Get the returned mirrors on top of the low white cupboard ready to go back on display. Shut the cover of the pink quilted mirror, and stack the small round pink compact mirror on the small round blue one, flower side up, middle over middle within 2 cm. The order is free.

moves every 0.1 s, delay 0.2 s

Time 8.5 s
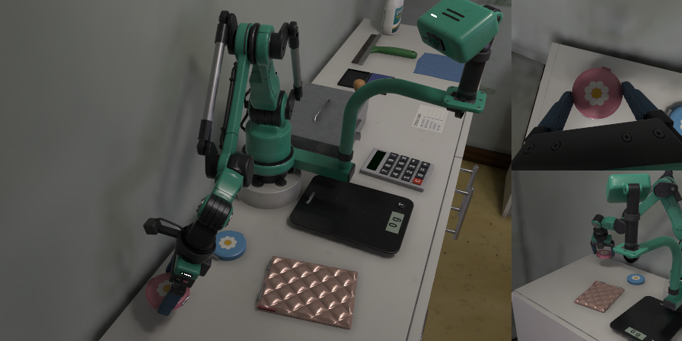C538 R467655375455589503507500600069

R516499528500518500500
R516500529500519500500
R516500529501519500500
R516500529501518500500
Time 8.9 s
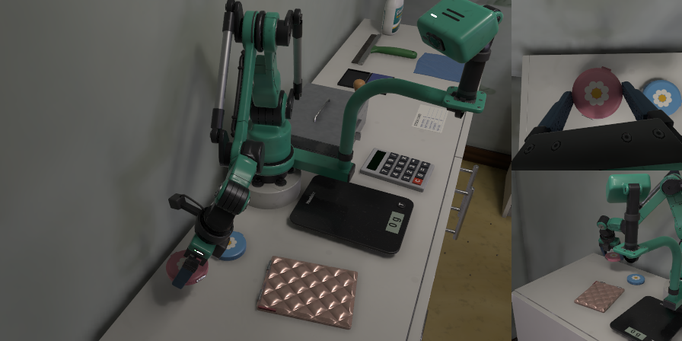C538 R474655387457589514532501595069

R515500526500517500500
R513501522500514500500
R509501515500510500500
R505500509
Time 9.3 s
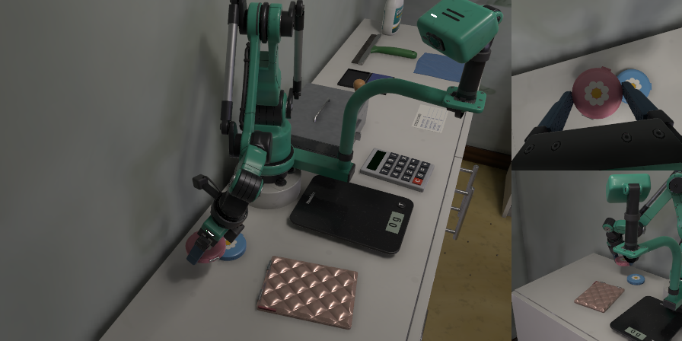C538 R480655397462589524554500584069

R502500503500502500500
hold
hold
R502502505500501500500
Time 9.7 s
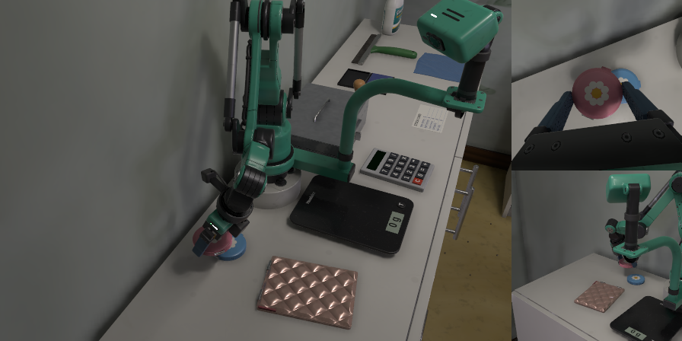C538 R481655400463589526558500581069

R506505511500503500500
R511510518500505500500
R513513522500506500500
R511516519500505499500
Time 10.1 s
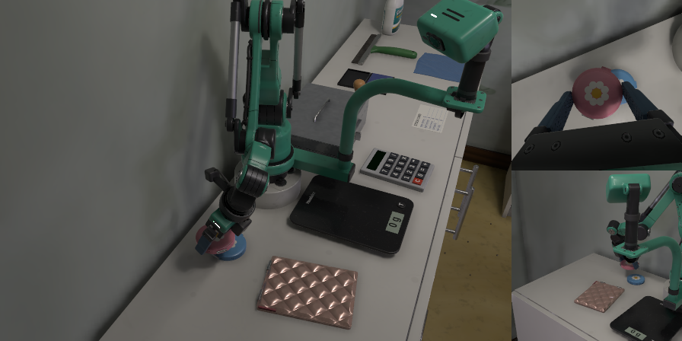C538 R484657404464589528561501579069

R508517513501504499500
R504515506
R501512502500501500500
R500506500
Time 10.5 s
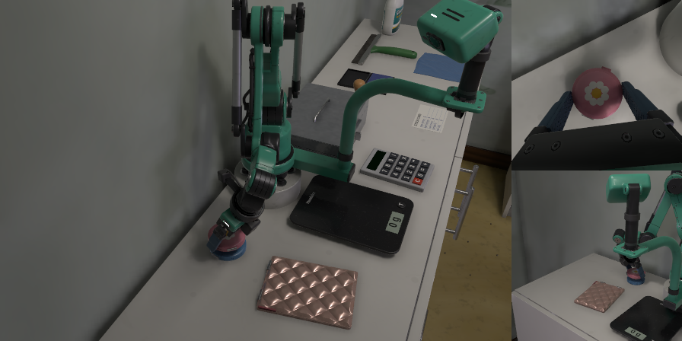C538 R487664410466589530566500575069

R500502500
hold
hold
R500501500500500500510
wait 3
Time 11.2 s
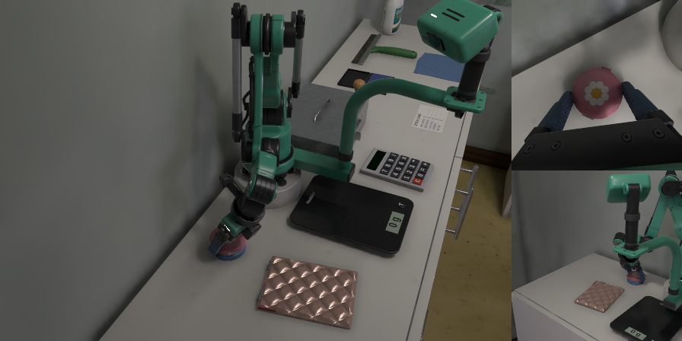C538 R487665410466589530566500575069

hold
hold
R501497499
R503492497
R507484494
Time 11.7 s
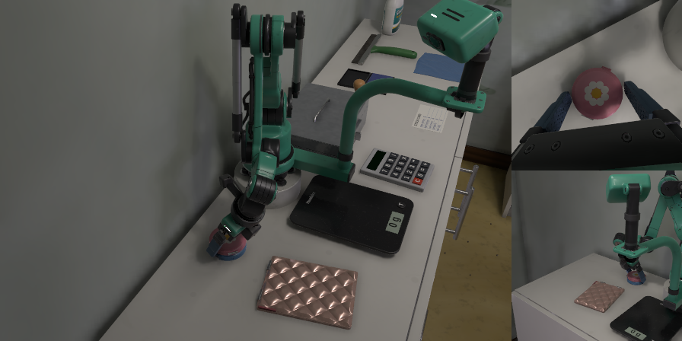C538 R487665410466589530566500575076

R512477490
R515474487
R515474487
R513477488
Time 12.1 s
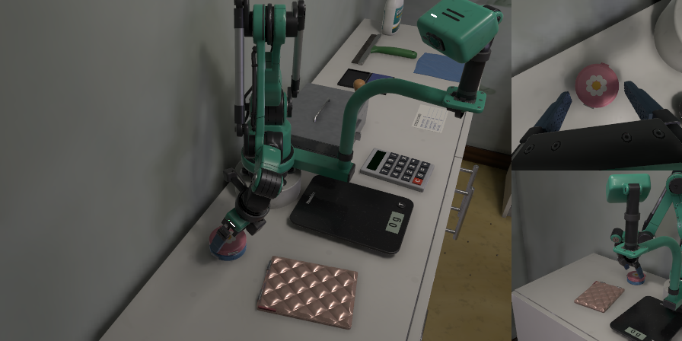C538 R491658406466589530566500575076

R510483491
R506490495
hold
hold
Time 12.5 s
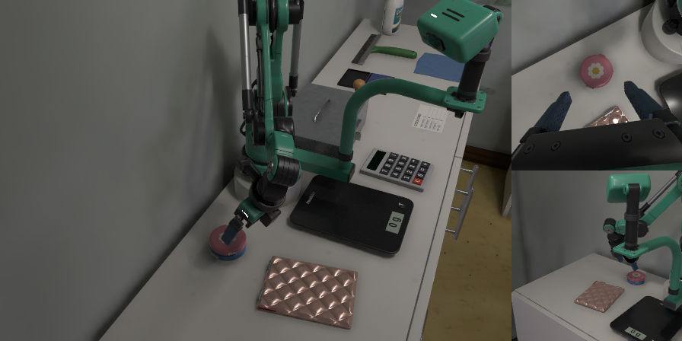C538 R496649402466589530566500575076

R500500500
hold
hold
hold
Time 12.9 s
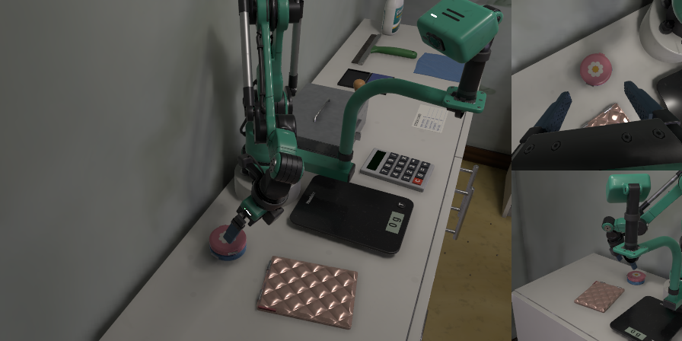C538 R496649402466589530566500575076

hold
hold
hold
hold
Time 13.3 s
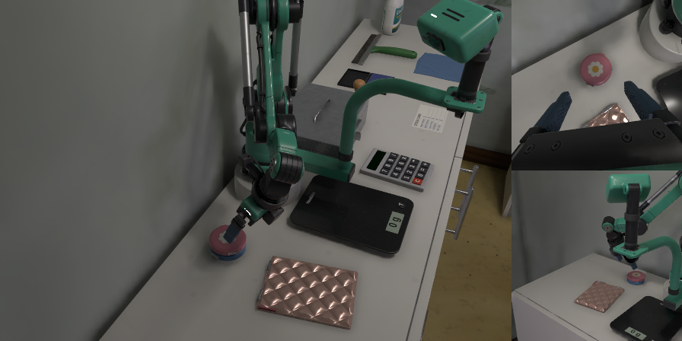C538 R496649402466589530566500575076

hold
hold
hold
hold
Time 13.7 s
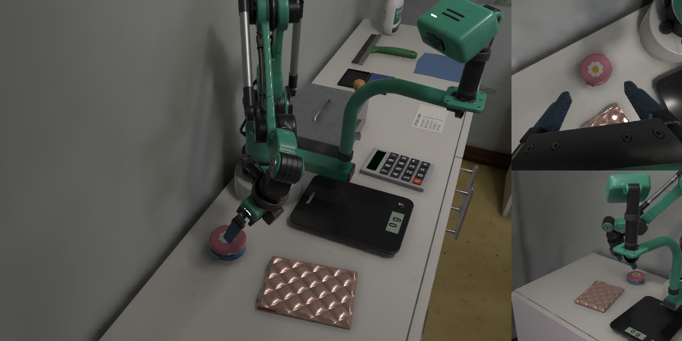C538 R496649402466589530566500575076

done
